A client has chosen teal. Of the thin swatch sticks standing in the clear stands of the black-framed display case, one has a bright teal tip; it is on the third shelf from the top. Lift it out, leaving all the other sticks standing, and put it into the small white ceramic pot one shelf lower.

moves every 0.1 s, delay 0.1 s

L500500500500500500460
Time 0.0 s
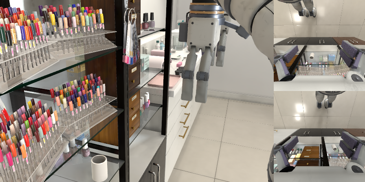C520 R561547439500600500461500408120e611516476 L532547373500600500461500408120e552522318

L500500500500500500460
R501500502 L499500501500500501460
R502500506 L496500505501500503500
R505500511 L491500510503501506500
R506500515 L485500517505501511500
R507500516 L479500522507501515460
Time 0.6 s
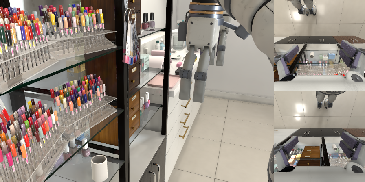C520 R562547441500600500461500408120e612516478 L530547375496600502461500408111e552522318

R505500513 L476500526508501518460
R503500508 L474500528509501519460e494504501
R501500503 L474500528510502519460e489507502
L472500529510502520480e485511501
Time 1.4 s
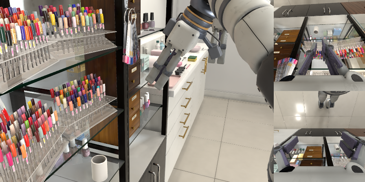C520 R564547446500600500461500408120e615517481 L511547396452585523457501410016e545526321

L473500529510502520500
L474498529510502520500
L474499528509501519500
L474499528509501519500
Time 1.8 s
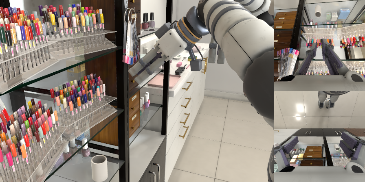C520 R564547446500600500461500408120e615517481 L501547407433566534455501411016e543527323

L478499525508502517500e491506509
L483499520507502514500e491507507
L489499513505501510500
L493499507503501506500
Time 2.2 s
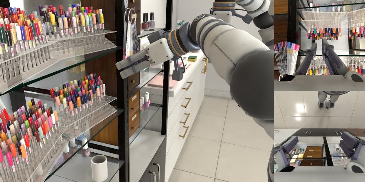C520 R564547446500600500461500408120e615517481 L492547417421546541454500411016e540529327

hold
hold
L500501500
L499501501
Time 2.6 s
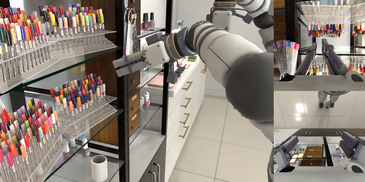C520 R564547446500600500461500408120e615517481 L490546419419541543453500412016e539530327

L498502503
L493505509501500501500
L488510515501500502500
L483515521501500503500
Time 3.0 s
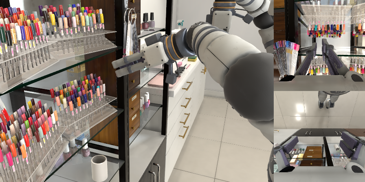C520 R564547446500600500461500408120e615517481 L489547420419541543453500412016e538530329

L481517524502500503500
L480517526502500504500
L480516525502500503500
L481512521502500502500
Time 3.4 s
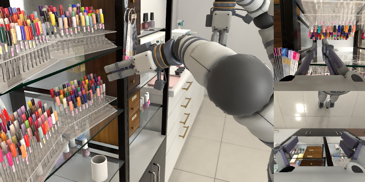C520 R564547446500600500461500408120e615517481 L482553429418537543453500412016e535532337

L482508515e492510514
L485503510e494508511
L488501507500500501500e496506507
L493500505
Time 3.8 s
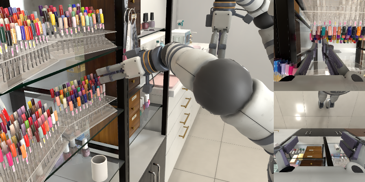C520 R564547446500600500461500408120e615517481 L475557436417535544454501411016e532536344

hold
L498500500
L498500500
hold
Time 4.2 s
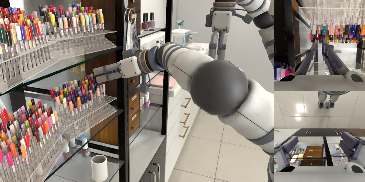C520 R564547446500600500461500408120e615517481 L473557438417534544453500411016e531536346

hold
hold
L500501499
L499503498
L497504499
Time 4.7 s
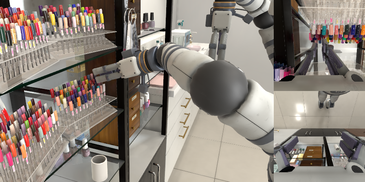C520 R564547446500600500461500408120e615517481 L473557437417534544454500411016e531536346

L495504500
L496504501
L497504501
hold
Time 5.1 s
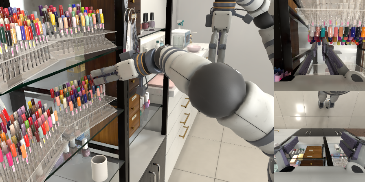C520 R564547446500600500461500408120e615517481 L471559437417534544454500411016e531537346

L500501500
L503501500
L504501499
L505500499
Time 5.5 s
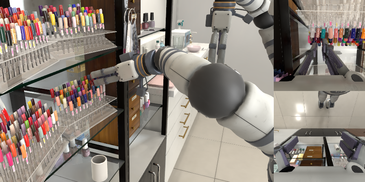C520 R564547446500600500461500408120e615517481 L472560438417534544453500411016e531538346

L506500500
L507501501
L507502503
L506502504
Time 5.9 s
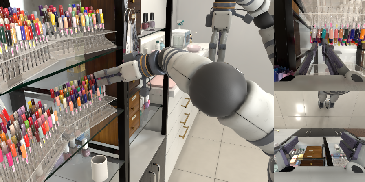C520 R564547446500600500461500408120e615517481 L474560437417534544454500411016e531537345

L506502504500501500500
hold
L502500501
L503498499499500501500
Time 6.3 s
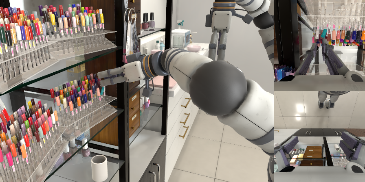C520 R564547446500600500461500408120e615517481 L476560439417534544453500412016e531537346

L506497498498501503500
L508498495495502507500
L509501494492503510500
L508504495490504512500
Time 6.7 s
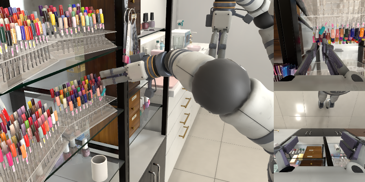C520 R564547446500600500461500408120e615517481 L478560437416531544452493413016e532536345

L506508496489504513500
L505510497489503513500
L504510497489503513500
L504510498489503513500
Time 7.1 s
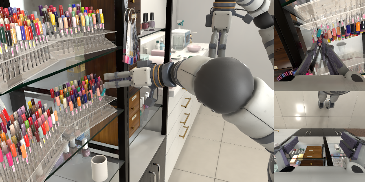C520 R564547446500600500461500408120e615517481 L481563436413522545450472418016e533535344

L503510498489503513500e497504501
L503510498490503512500
L502510498491503511500
L501507498493502508500
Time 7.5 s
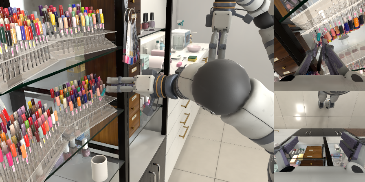C520 R564547446500600500461500408120e615517481 L482566435412513546454453425016e532536345

L500504499496501504500
L499501500
L498501501
L497501501
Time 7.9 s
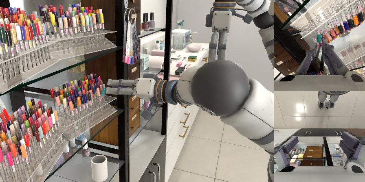C520 R564547446500600500461500408120e615517481 L482568435412510547455446428016e532536345

hold
L499500501
hold
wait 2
L498500502499500501500
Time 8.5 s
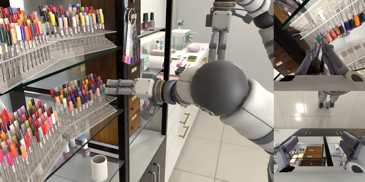C520 R564547446500600500461500408120e615517481 L481568435412511547455446428016e531536345

L495500504498500501500
L493501505498500501500
L493501504
L495500502
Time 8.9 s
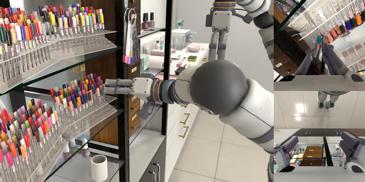C520 R564547446500600500461500408120e615517481 L480568436412511547456445429016e531537347

L497500501
L498500501
L498500501
L498500501501500500500
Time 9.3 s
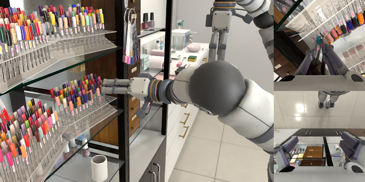C520 R564547446500600500461500408120e615517481 L478568437412510547456444430016e531537347

hold
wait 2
L500500500500500500492
hold
hold
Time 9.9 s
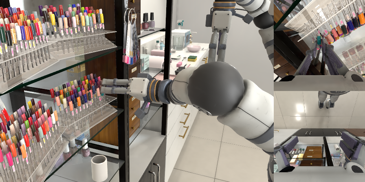C520 R564547446500600500461500408120e615517481 L478568437412510547456445429016e531537348

hold
hold
hold
hold
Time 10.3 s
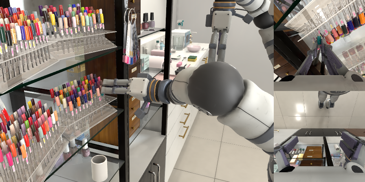C520 R564547446500600500461500408120e615517481 L478568437412510547456445429010e531537348

hold
hold
L501498500501500499500
L502495500503500497500
L502491500506500496500
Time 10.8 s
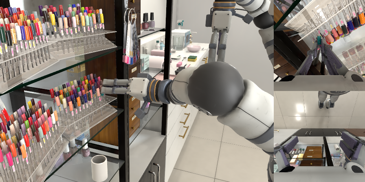C520 R564547446500600500461500408120e615517481 L478568437412510547456445429010e531537348

L502489499509500495500
L501486497512500494500
L501484495514500492500
L499483492516500491500
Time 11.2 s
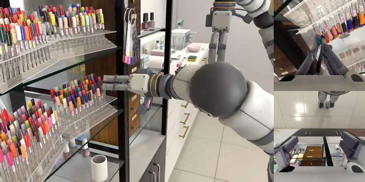C520 R564547446500600500461500408120e615517481 L479564437413511548452457423010e531537345

L499483491516500491500
L498484490515500492500
L497485490514500493500
L498491492510500495500
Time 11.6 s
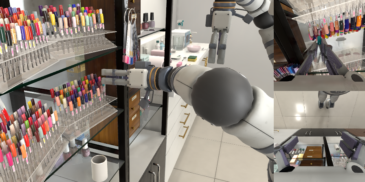C520 R564547446500600500461500408120e615517481 L478557434414511550449480417010e531538338

L501496495505500497500
L507498493504500497500
L512496488505500497500
L517497483504498497500
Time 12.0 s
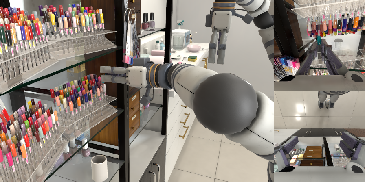C520 R564547446500600500461500408120e615517481 L479555431415511551448491415010e531539334

L519499480502496496500
L514502478500493494500
L507503478500491493500
L501503483499492494500
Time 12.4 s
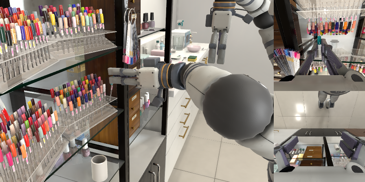C520 R564547446500600500461500408120e615517481 L485554423413514548451498413010e533537329

L499502490
L499501497500498498500
L500500499500499499500
hold
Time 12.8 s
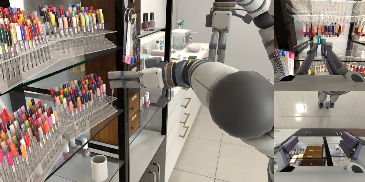C520 R564547446500600500461500408120e615517481 L485555418411519542457500410010e534536327

L500500500
hold
R499502501 L499504500
R497508501500500499500e500502499 L497510501500500499500e496505502
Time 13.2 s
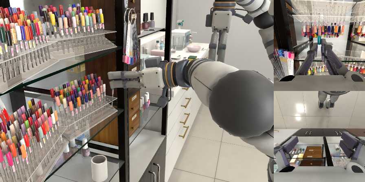C520 R564547446500600500461500408120e615517481 L485555418411519541458500409010e534536328

R496515502499500498500e497509501 L496519502499500498500e493510503
R496522502e488522509 L496527502e489517503
R498525501499500499500e480534518 L499527501e490521502
R501527500500500500500e476540521 L501525500e492521501
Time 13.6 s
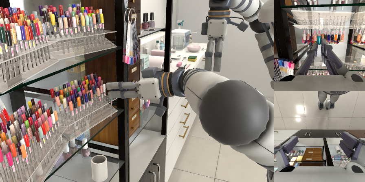C520 R562555447502600499461500408120e613521483 L484564419412522541458500409010e531539329

R502528499e476541519 L502526499e493522502
R501525499e479538514 L501523499e494522501
R500521500e482533509 L500519500e496521500
R497524501499500498500e484532507 L501518500e497520500
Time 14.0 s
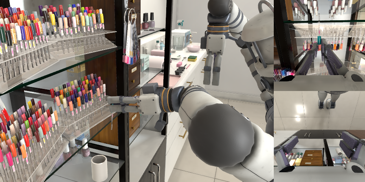C520 R563565447502600499461500408120e605536490 L484574419412522541458500409010e528548329

R494528503499500497500e485531506 L501518500e498521500
R491533504498500495500e485532506 L501519500e498521500
R492532503498500496500e487530505 L500518499e498521500
R493532503498500496500e488530505 L501519499e497522500
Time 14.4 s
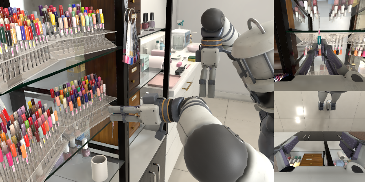C520 R560577448506600497461500408120e599549493 L485582419412522541458500409010e527557329

R493531503499500496500e489529504 L500520500500500501500e495525500
R493530503499500496500e489529503 L501521500e493527501
R493528502499500497500e491527503 L500520500501500501500e493527501
R495526502499500497500e492526503 L501519500e494526500
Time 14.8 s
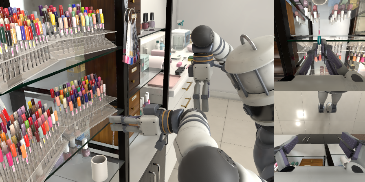C520 R558589449511599495461500408120e594560495 L485590419411521541458500409010e526566329

R495528502499500497500e492526503 L501520500e494526501
R495528502499500497500e493526503 L500521500e493526501
R495527502499500498500e493525503 L500521500e494526501
R495523502499500498500e493525502 L500519500e495525501
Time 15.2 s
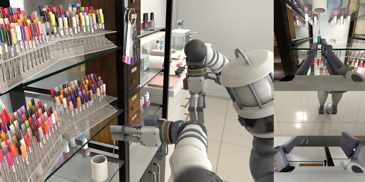C520 R556600450515599494461500408120e591571496 L485598419411520541458500409010e523576329

R496518502499500498500e493523501 L501514499500500501500e496522500
R498512501e495515500 L501508499e497515500
R499505500
hold
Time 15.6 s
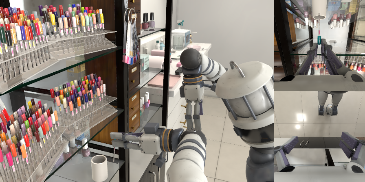C520 R554606450517598493461500408120e588579496 L485602418411519541458500409010e521585329

hold
hold
hold
L499500501501500501500
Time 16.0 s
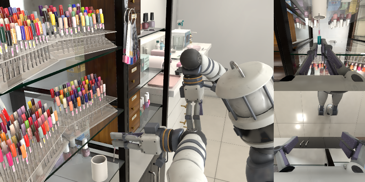C520 R554606450517598493461500408120e588579496 L485602418411519541458500409010e521585329

L497501501e495507502
L491501503501500502500e490513503
L484501505501499503500e487517505
L479502508e485520506
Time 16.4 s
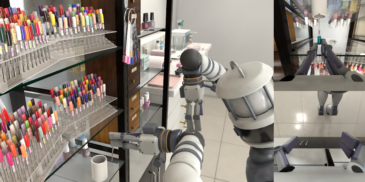C520 R554606450517598493461500408120e588579496 L483602419411517542458500409010e520587330

L478504510e486520507
L482509509500501499500e487521505
L487515507e490517505
L491521503499500498500e493513503
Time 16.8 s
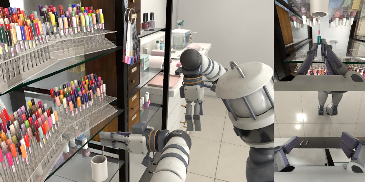C520 R554606450517598493461500408120e588579496 L476605423411517541458500409010e514595333

L494525502499500498500
L496525502499500497500
L496524502499500497500
L497519502499500498500
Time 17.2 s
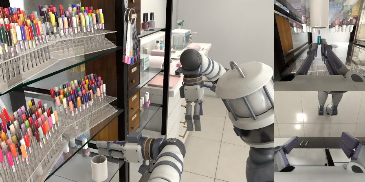C520 R554606450517598493461500408120e588579496 L473614424411520541458500409010e512600334

L498516501
L499510501500500499500
L499505500
hold
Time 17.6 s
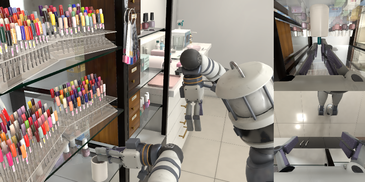C520 R554606450517598493461500408120e588579496 L472619424411522541458500409010e511602335

hold
hold
L500500500499500500522
hold
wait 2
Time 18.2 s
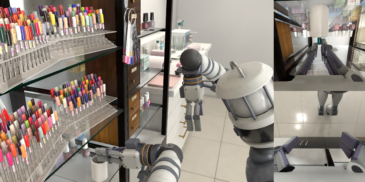C520 R554606450517598493461500408120e588579496 L472620424411522541458500409010e511602335

hold
hold
L501500500
L502499499
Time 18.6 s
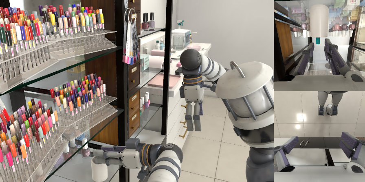C520 R554606450517598493461500408120e588579496 L472620424411522541458500409032e511602335

L507495497
L515490493
L526486488
L536485484
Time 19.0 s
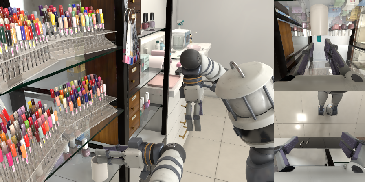C520 R554606450517598493461500408120e588579496 L475618423411522541458500409032e511601334

L543485481
L545485480e506490495
L537488483e502496498
L523493489e500499501
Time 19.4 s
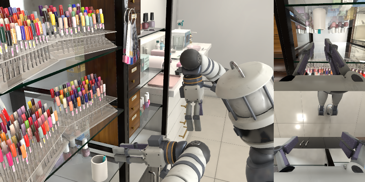C520 R554606450517598493461500408120e588579496 L491612416412522541458500409032e515595330

L511497495
hold
hold
hold
